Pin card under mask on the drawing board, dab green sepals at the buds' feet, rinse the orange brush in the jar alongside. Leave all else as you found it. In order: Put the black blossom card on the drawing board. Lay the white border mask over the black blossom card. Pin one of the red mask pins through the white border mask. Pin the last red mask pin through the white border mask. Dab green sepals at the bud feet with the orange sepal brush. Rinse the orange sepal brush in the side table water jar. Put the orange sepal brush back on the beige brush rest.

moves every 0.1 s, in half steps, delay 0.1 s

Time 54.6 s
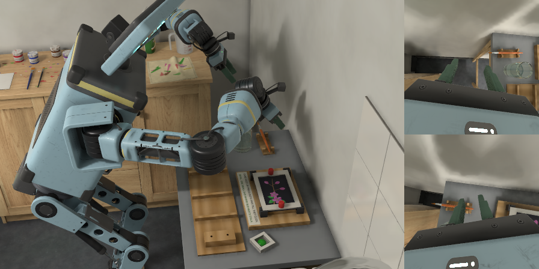C536 R558755613551582526545500411030e496719530 L523746683557582496492500400060e451711750

hold
hold
hold
R497504503503490501497
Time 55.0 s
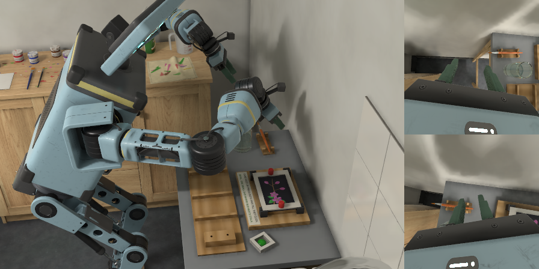C536 R558755613551582526545500411030e496719529 L523746683557582496493500400060e451711750

R497508508504478500500
R496510511504470500500
R494510511507468501500
R494512511507466501500
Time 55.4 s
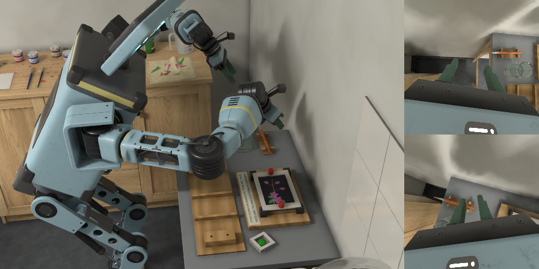C536 R557756615545581537560503420027e496721528 L523746683557582496492500400060e451711750

R494512511507466501500
R492512512507466501500
R494512511507466501500
R493512509507466501500
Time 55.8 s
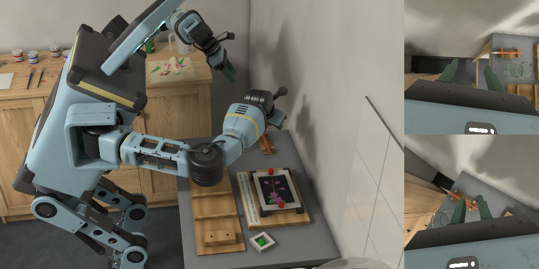C536 R555759618533579551578508438027e495726526 L523746683557582496493500400060e451711750

R491512510507466501500
R491512510506466499500
R491512510506466499500
R491512510507464501500
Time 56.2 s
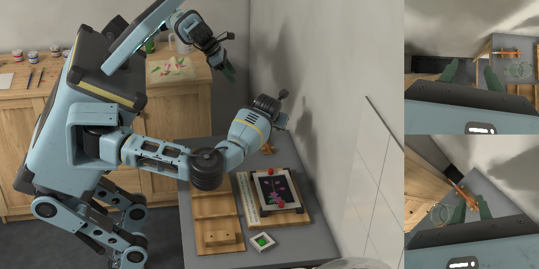C536 R554762620517577562592511461027e495731527 L523746683557582496493500400060e451711750

R491512510507464501500
R491512508507466501500
R491512508507466501500
R492512506506466499500
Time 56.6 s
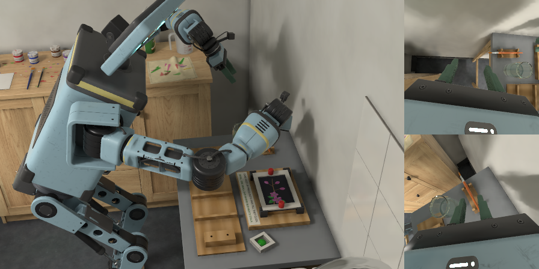C536 R551765622499573568598513488027e496735531 L523746683557582496493500400060e451711750

R492512506504468500500
R493510505504472500500
R495506504504478500500
R497504503503488501500
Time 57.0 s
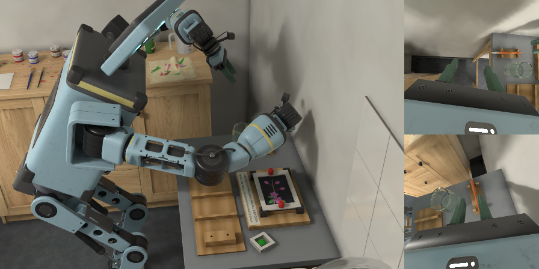C536 R550767623483570569598514511027e498737539 L523746683557582496493500400060e451711750

R499502503500496500500
hold
hold
R497514514
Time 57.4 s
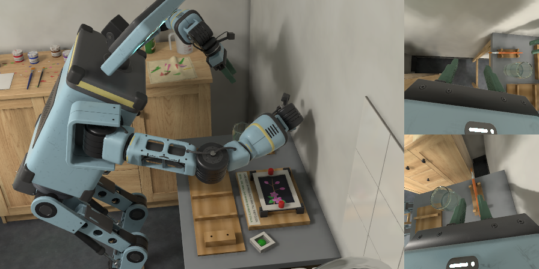C536 R550767624480570568598514515027e498738541 L523746683557582496493500400060e451711750

R496532530500498500500
R492550547
R493558553500498500500
R492554543500498500500
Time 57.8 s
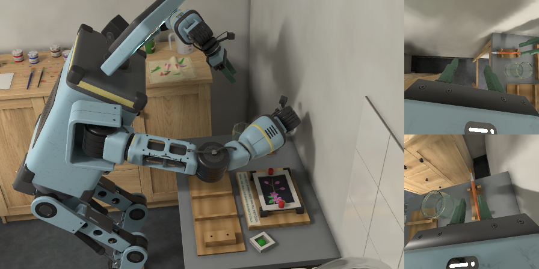C536 R548775631479570568598514516027e498740546 L523746683557582496493500400060e451711750

R494544527500498500500
R496538515
R499530507
R499518503
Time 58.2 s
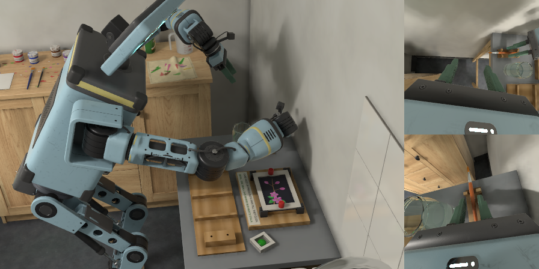C536 R547785637478570568598514517027e498745553 L523746683557582496493500400060e451711750

hold
hold
R500500500500500500473
hold
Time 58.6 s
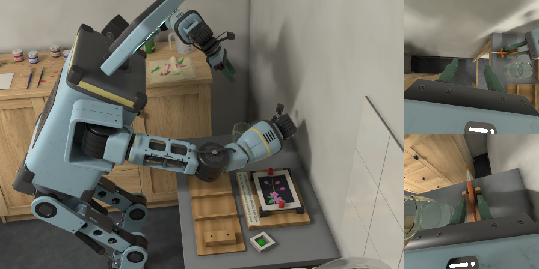C536 R547786637478570568598514517026e497746553 L523746683557582496493500400060e451711750

hold
hold
hold
hold
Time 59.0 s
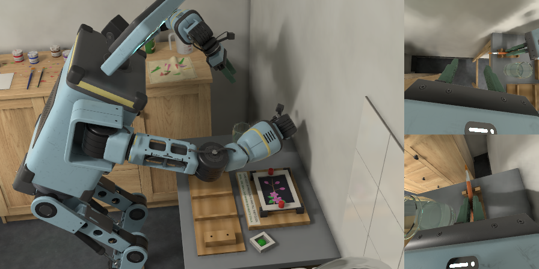C536 R547786637478570568598514517008e497746553 L523746683557582496493500400060e451711750

R501480497
R502460490497500499500
R503450466491496493500
R505450441483492490500
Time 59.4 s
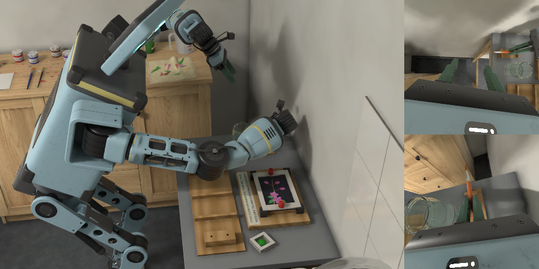C536 R547781635478572567598513517008e498744552 L523746683557582496493500400060e451711750

R509444420477490488500
R509442411475488487500
R510442408474488485500e501436458
R509444409472488486500
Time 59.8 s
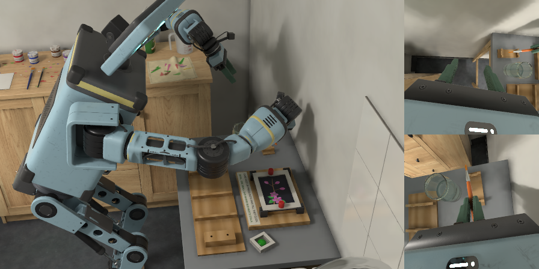C536 R549768617482584552597507523008e499733543 L523746683557582496492500400060e451711750

R510442406472488486500
R509446405472488486500
R505450402471488484500
R502456399471488484500
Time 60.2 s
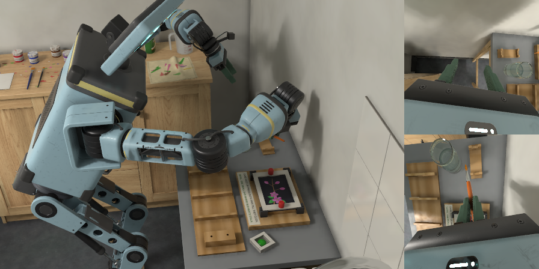C536 R551756596488594531595502531008e498721534 L523746683557582496492500400060e450711750

R496464395471488484500
R492472390469486483500
R487484390469486483500
R483492392469488483500
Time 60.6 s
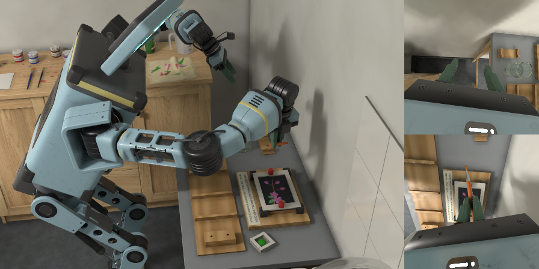C536 R550748573499600509592498540008e493713522 L523746683557582496492500400060e450711750

R479500391469488485500
R475506391471488484500
R471516393471488484500e447498429
R469522398471488484500
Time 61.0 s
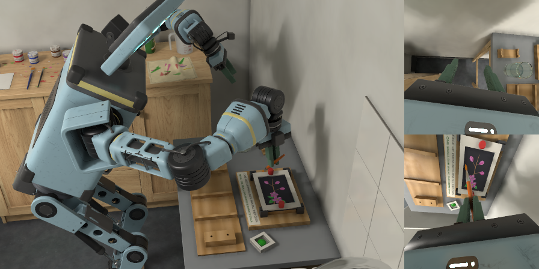C536 R545749548512598486587496549008e484712507 L523746683557582496492500400060e450711750

R468524401474488485500
R467526399474488485500
R468526401472490486500
R468524407474490485500
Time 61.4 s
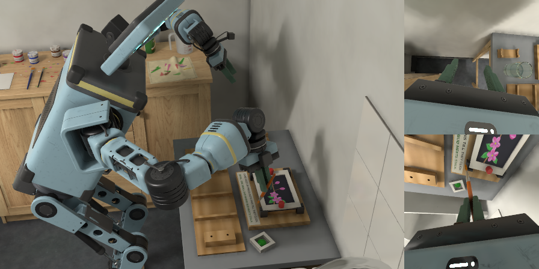C536 R537755526525591468582498558008e470714492 L523746683557582496492500400060e450711750

R476516430480492489500
R484510453487494495500
R492506477492498497500
R499502492
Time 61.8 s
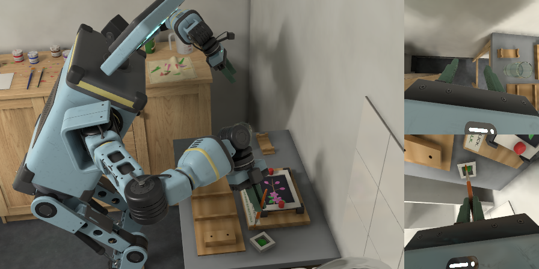C536 R533758512533584458578500562008e458718483 L523746683557582496492500400060e450711750

R501500497
R500500500
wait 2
R513506485
R527514471
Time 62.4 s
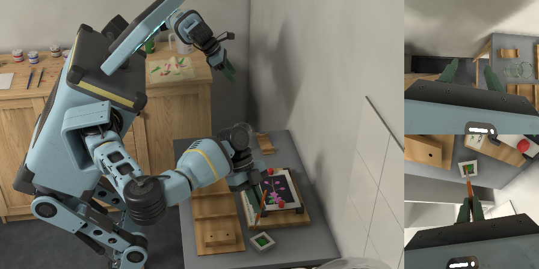C536 R532758511534584457578500562008e457718483 L523746683557582496493500400060e451711750

R528520468
R523522477
R512524488
R503524497
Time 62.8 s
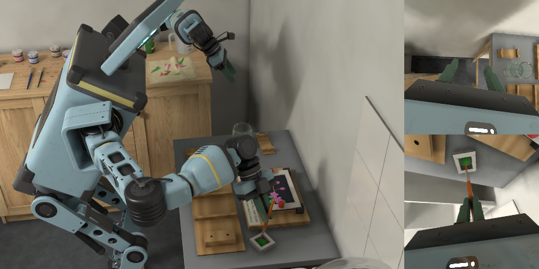C536 R538762505533584457578500562008e457719483 L523746683557582496492500400060e451711750

R500514500
hold
hold
R501480502
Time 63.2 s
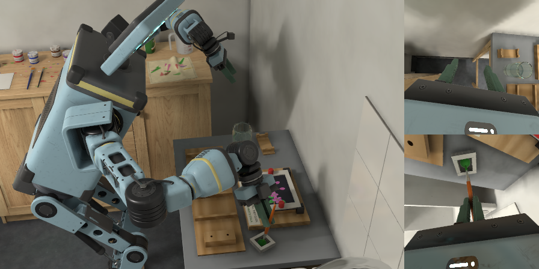C536 R538765505534584457578500562008e457720483 L523746683557582496493500400060e451711750

R501462506500498500500
R504456520500494500500e509482505
R511456541500488500500e520480511
R518456562500482500500e532482523
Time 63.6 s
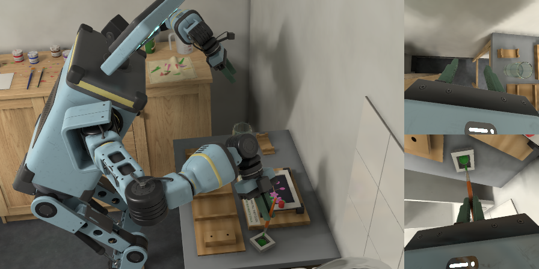C536 R539759507535584458577500564008e458718483 L523746683557582496493500400060e450711750

R523458579500478500500e541482528
R525460587500476500500e546478535
R525466592500476500500
R525480594502474499500
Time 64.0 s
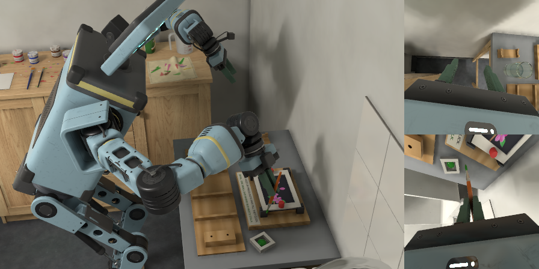C536 R544749523541584464566500575008e467714489 L523746683557582496493500400060e451711750

R527492597502472499500
R526506595500474500500
R525514594500474500500
R523518584500476500500
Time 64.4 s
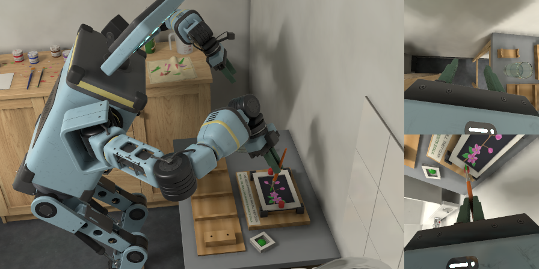C536 R549747544547584473550500587008e477712499 L523746683557582496493500400060e451711750

R521520567502482499500e529500536
R515524539502488499500
R509524516500494500500
R503518503
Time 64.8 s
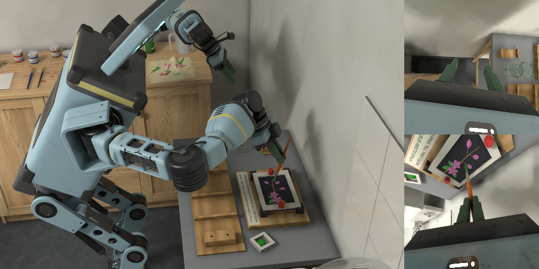C536 R554752559551584480537500593008e483713506 L523746683557582496493500400060e451711750

hold
R500500500
hold
hold
R518510492
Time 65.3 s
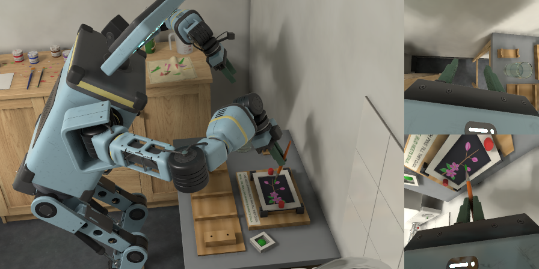C536 R554754559551584480537500593008e484714506 L523746683557582496493500400060e451711750

R533518486
R524524490
R507520497
R500512500
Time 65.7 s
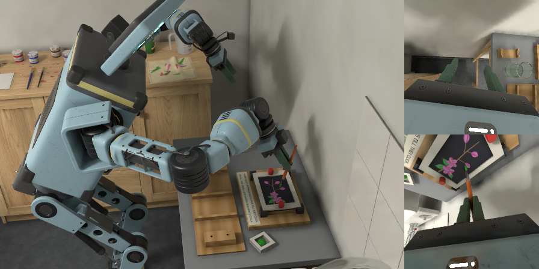C536 R559757557550584480537500593008e484715507 L523746683557582496493500400060e451711750

hold
R499498498
R497490503
R489488524
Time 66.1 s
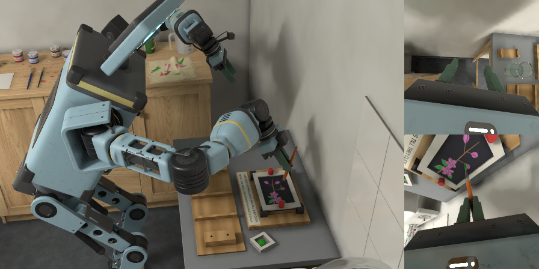C536 R559758557551584480537500593008e484716507 L523746683557582496493500400060e451711750

R481496546
R486508534
R496516511
R499514498
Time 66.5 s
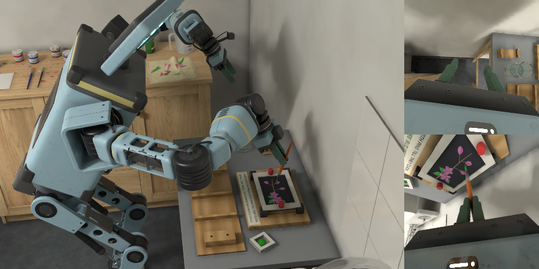C536 R556757564551584480537500593008e486715510 L523746683557582496493500400060e451711750

R499506498
R500498500
R497490499
R480490498
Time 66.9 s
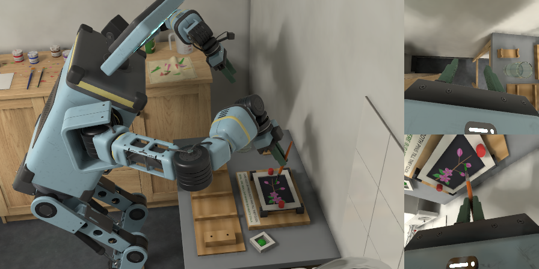C536 R556758564551584480537500593008e486715510 L523746683557582496493500400060e451711750

R462496499
R472506501
R492516501
R500514500
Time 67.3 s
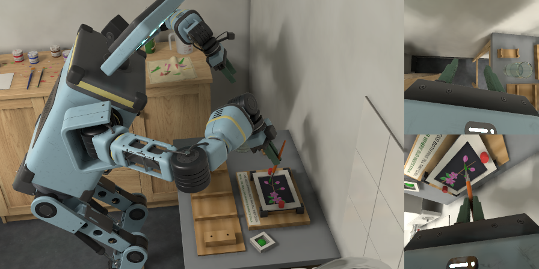C536 R551757564551584480537500593008e485715508 L522746683557582496492500400060e451711750

hold
R500498500
R500486500
R500472500
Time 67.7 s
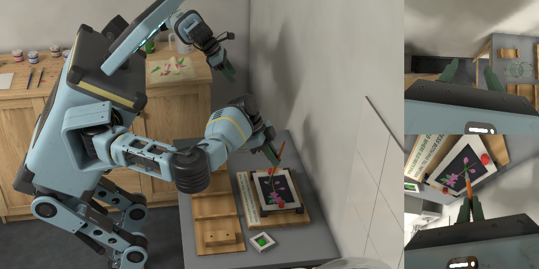C536 R551757564551584480537500593008e485716508 L523746683557582496493500400060e451711750

R497464503e502478504
R489462516e501474508
R478466529
R464476548
